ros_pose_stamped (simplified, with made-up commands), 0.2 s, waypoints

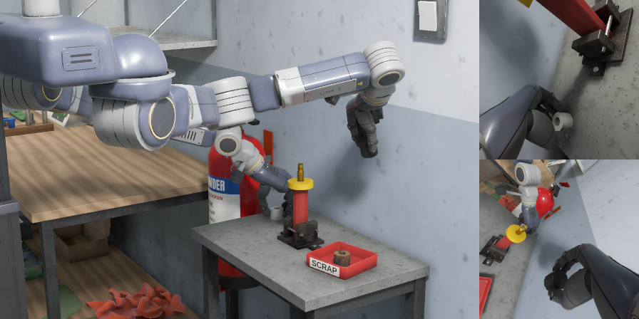R 676 -125 248, 30 4 -95, 32 94 14, 27, tips 15 24 124, 24 66 125, 5 67 125, -10 43 56, -22 42 51. L 674 169 20, 23 25 -94, -74 68 0, 28, tips 15 -22 125, 21 -65 126, 4 -65 126, -12 -62 122, -28 -66 109. Base. Camera -450 -1202 620, 57 78 -25, 80 -60 -2
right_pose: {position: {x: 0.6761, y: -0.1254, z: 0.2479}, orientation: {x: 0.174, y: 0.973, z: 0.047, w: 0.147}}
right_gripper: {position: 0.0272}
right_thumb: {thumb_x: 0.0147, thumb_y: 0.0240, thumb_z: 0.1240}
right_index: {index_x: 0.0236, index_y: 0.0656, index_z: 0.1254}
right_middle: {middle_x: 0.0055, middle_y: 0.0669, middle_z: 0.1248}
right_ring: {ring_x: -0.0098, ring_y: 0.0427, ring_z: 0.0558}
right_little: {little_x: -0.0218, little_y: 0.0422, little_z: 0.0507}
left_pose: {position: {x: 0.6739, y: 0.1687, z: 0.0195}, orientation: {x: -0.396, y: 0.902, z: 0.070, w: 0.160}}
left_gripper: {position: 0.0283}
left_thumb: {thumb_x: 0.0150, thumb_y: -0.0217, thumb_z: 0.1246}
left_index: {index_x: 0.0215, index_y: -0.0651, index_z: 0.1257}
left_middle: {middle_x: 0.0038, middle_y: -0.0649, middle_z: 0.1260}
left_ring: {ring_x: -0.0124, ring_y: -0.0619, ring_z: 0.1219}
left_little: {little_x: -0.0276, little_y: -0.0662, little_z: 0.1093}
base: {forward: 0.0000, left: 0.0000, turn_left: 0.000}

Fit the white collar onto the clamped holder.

right_pose: {position: {x: 0.6761, y: -0.1251, z: 0.2481}, orientation: {x: 0.174, y: 0.973, z: 0.047, w: 0.147}}
right_gripper: {position: 0.0125}
right_thumb: {thumb_x: 0.0166, thumb_y: 0.0450, thumb_z: 0.1180}
right_index: {index_x: 0.0224, index_y: 0.0564, index_z: 0.1230}
right_middle: {middle_x: 0.0053, middle_y: 0.0568, middle_z: 0.1208}
right_ring: {ring_x: -0.0100, ring_y: 0.0430, ring_z: 0.0557}
right_little: {little_x: -0.0212, little_y: 0.0418, little_z: 0.0508}
left_pose: {position: {x: 0.6735, y: 0.1686, z: 0.0205}, orientation: {x: -0.396, y: 0.902, z: 0.069, w: 0.160}}
left_gripper: {position: 0.0119}
left_thumb: {thumb_x: 0.0160, thumb_y: -0.0354, thumb_z: 0.1217}
left_index: {index_x: 0.0205, index_y: -0.0613, index_z: 0.1242}
left_middle: {middle_x: 0.0038, middle_y: -0.0608, middle_z: 0.1240}
left_ring: {ring_x: -0.0124, ring_y: -0.0601, ring_z: 0.1219}
left_little: {little_x: -0.0276, little_y: -0.0616, little_z: 0.1093}
base: {forward: 0.0001, left: 0.0000, turn_left: 0.000}
